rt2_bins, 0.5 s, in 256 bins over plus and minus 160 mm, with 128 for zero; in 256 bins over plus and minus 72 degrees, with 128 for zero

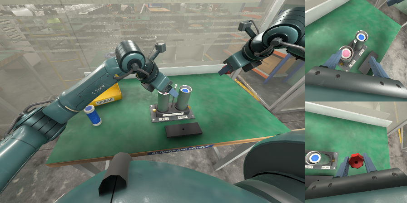R 434 -418 248, 57 -19 -80, 12 -94 31, 41. L 430 -159 203, 24 -61 -75, -93 -37 0, 83. Base. Head -14 45. Camera 108 -20 472, 69 -17 -70, -24 -97 0

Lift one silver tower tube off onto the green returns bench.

0 128 128 128 128 128 128 189 146 137 121 128 128 140 63 128 128 128 128 128
